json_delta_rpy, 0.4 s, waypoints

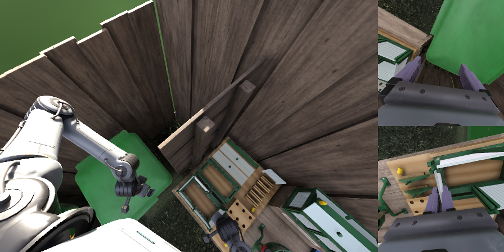R 153 -175 133, 0 0 -100, 31 95 0, 11. L 110 230 234, 0 0 -100, 0 100 0, 94. Base. Camera 211 28 1019, 35 19 -92, 48 -88 0

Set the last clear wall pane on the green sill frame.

{"right": {"position": {"x": 0.0, "y": 0.0, "z": 2.0}, "rotation": {"roll": 0.1, "pitch": 0.1, "yaw": -0.8}, "grip": 0.21}, "left": {"position": {"x": 0.6, "y": 0.7, "z": 0.4}}, "base": {"forward": -0.4, "left": 0.1, "turn_left": 0.0}}
